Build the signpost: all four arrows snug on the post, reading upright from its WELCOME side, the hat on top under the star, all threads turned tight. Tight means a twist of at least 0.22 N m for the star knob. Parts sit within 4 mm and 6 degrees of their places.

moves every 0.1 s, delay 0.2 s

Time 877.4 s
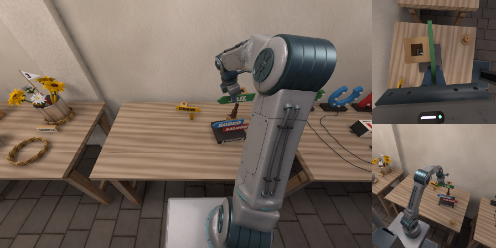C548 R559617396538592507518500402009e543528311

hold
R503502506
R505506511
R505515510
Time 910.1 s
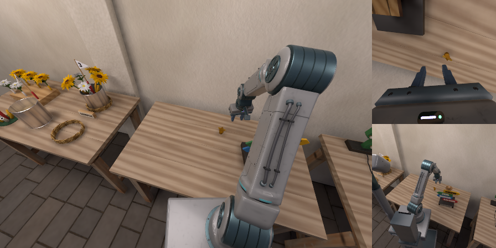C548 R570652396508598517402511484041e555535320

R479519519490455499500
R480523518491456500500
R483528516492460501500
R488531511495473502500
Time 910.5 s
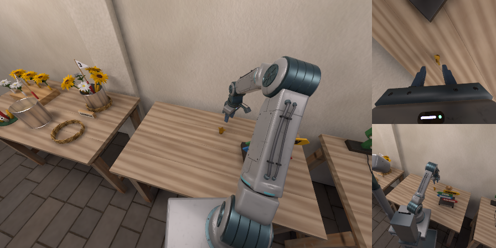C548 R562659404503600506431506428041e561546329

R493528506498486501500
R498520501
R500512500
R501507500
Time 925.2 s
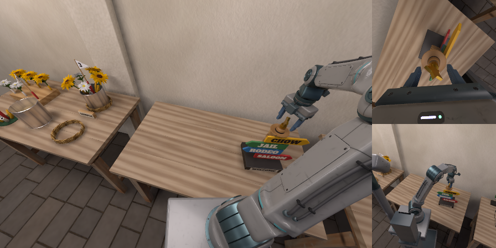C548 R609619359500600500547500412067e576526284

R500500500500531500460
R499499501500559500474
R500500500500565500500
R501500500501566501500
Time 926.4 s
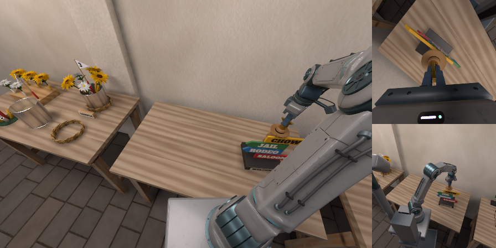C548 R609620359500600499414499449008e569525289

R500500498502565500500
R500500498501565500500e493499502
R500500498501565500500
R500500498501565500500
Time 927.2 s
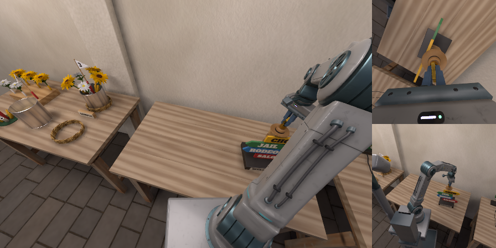C548 R609619359500600500469500595008e562524294

R499500499501566500500
R500500499501566500500e495499502
R500500500501565500500
R500500500501565500500
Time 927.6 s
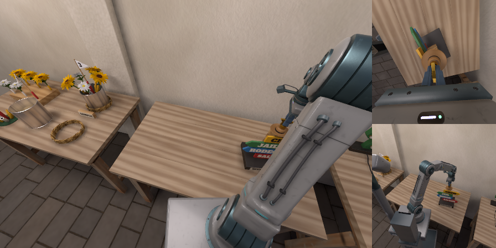C548 R609619358500600499556501583008e559524296

R500500500502565500500
R500500500502565500500
R500500500501561500500
R500500500501540499500
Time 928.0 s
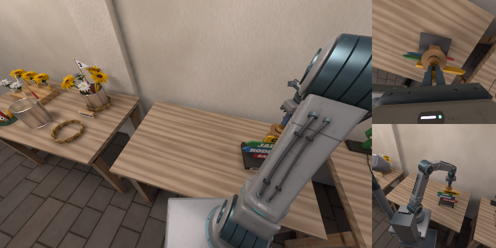C548 R609620358500600499600500508008e557524298

R500500500501517499500
hold
hold
R501500500501475499540
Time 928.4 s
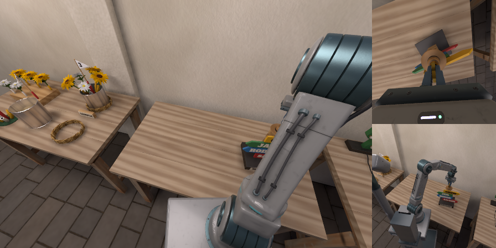C548 R608620358499600499588500452008e555524300

R501500500501450499540
R500500500500436499540
R500499500500435499518
R500500500500435500500e509499492
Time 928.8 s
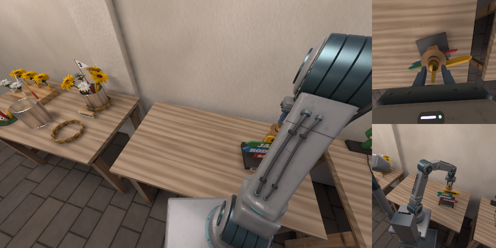C548 R609620358500600500598500482049e556524299

R500500500500435500500
R500500500500435500500
R500500501500435499500
R500500500500435499500
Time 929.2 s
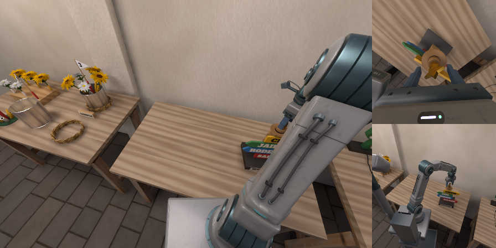C548 R609620358500600500576500565067e559524297

R500500500499435499500
R500500500499435500500
R500500500499435500500e510501493
R500500499500435500500
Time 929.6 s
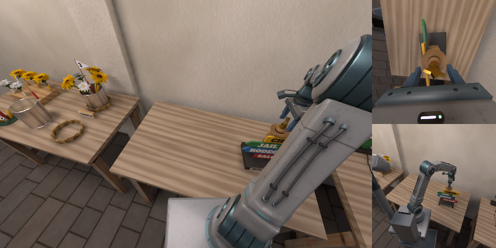C548 R609620359500600500496500600067e561524294

R500500499500435499500
R500500500500435499500
R500500501499436499500
R501500500499436500500
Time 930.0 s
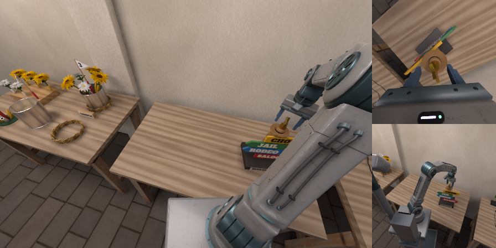C548 R609620358500600500419500559067e564524292

R500500500500435500500
R500500500500435500500
R499500500500435499500e511502492
R500500500500435499500
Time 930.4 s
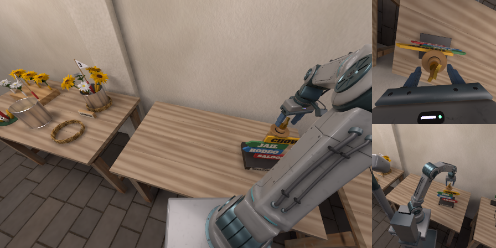C548 R609620359500600500403500474067e568524290

R500500499500435499500
R500499500500435500500
R499500500500435499500
R500500500500435499500
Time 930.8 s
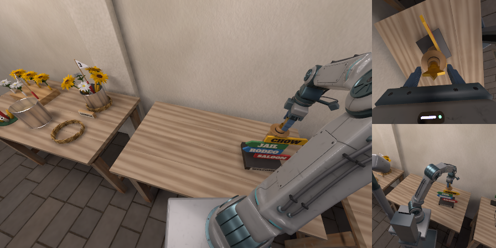C548 R609620358500600500460500408067e572525287

R500500500500435499500e516505491
R500500500500435500500
R501500500500444500460e519508490
R500500500500485500460
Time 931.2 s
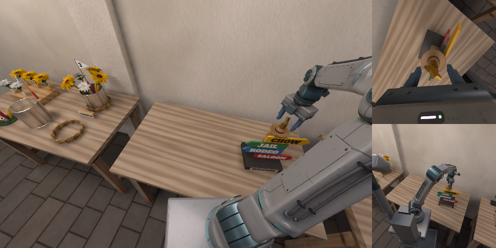C548 R609620359500600500547500412067e577527284

R500500500500531500460
R499500500500559500466
R499500500500565500500
R501500499500565501500
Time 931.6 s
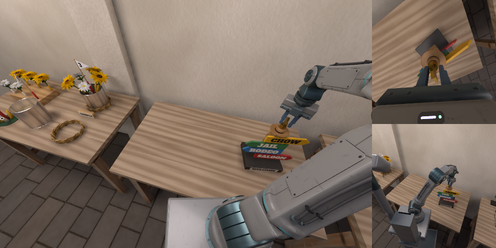C548 R609620358500600500569500427025e579528282

R501500499501565501500e490497506
R501500499501565501500
R501500499501566501500
R501500499501566501500
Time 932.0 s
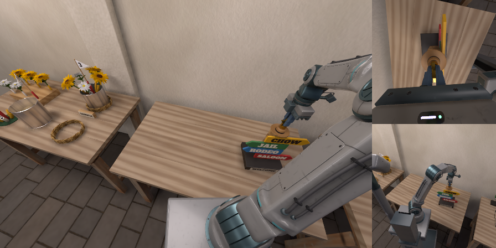C548 R609620358501600499486500401008e574526286

R500500499501565501500
R500500499502565500500
R500500499502565500500
R500500499502565500500
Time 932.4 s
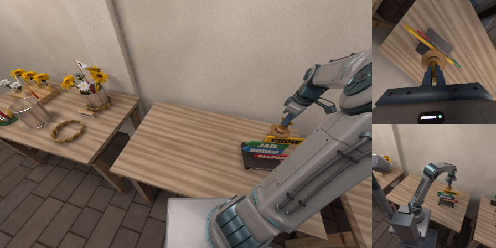C548 R609620359500600499414499449008e570525289

R500500498501565500500
R500500498501565500500e494498503
R500500498501565500500
R500500498501565500500
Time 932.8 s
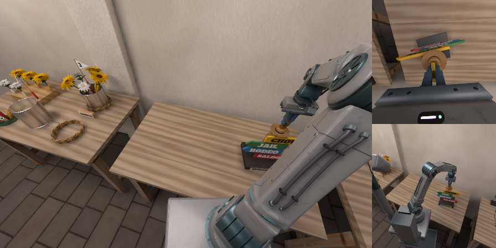C548 R609620359500600499406500535008e566524292

R500500499501566500500
R500500499501566500500
R500500499501565500500
R500500499501565500500
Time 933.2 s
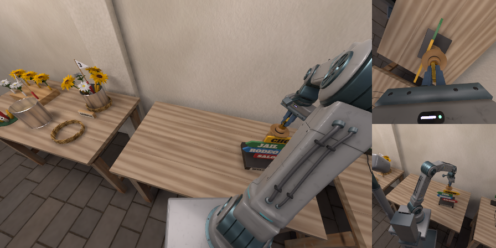C548 R609620359500600499470500595008e563524294

R500500499501565500500
R500500499501565500500e494500502
R500500499501565500500
R500500500501565500500
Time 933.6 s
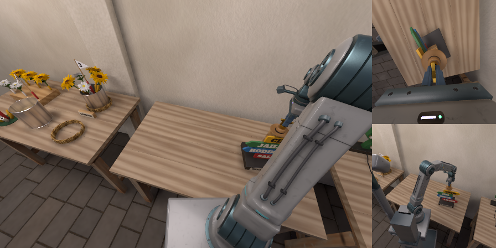C548 R609620359500600499556501583008e560524296

R500500500501565500500
R500500500501565500500
R500500500501561500500
R500500500501540499500
